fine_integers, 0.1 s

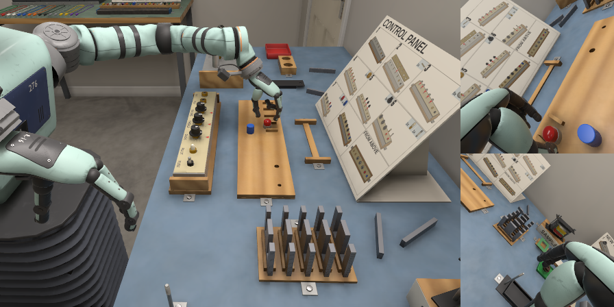R 397 -330 196, -1 0 -100, 100 0 -1, 81, tips 13 -10 103, 18 89 104, 3 90 105. L 646 176 37, 0 0 -100, -93 36 0, 22, tips 12 -16 104, 13 -64 105, 5 -37 62. Base. Camera 563 -573 457, -2 81 -59, 100 1 -1
39714,-33033,19582,-22198,-22156,38,8060,1261,-1034,10330,1782,8898,10428,339,8962,10528,64577,17605,3716,17764,-25880,14,2198,1231,-1556,10419,1299,-6352,10549,515,-3675,6219,0,0,0

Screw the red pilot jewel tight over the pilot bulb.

39717,-33050,19578,-22199,-22157,43,8060,1258,-1031,10331,1785,8896,10429,337,8961,10529,64749,17695,2760,17761,-25879,14,1910,1331,-1856,10419,1299,-6052,10549,512,-3685,6176,3,2,0
